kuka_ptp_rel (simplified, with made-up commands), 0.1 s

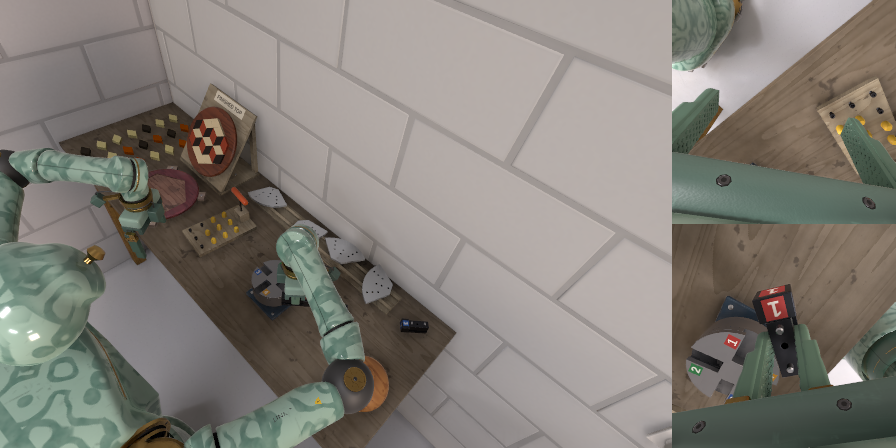R joints 95 29 -77 94 128 -124 -19, 528 -124 152, 1 0 -100, -80 -60 -1, 20. L joints 108 62 -84 127 141 -122 47, 403 261 192, -1 1 -100, 86 51 0, 110. Torso joints 258. Base. Camera 142 -427 992, 57 33 -75, 59 -80 10

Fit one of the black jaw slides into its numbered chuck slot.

R: PTP_REL {A1 1.95, A2 -0.84, A3 -1.82, A4 -1.31, A5 0.51, A6 1.38, A7 6.91}
R: GRIP(0.0)
L: PTP_REL {A1 -0.04, A2 -0.03, A3 0.00, A4 -0.07, A5 -0.03, A6 0.00, A7 -0.04}
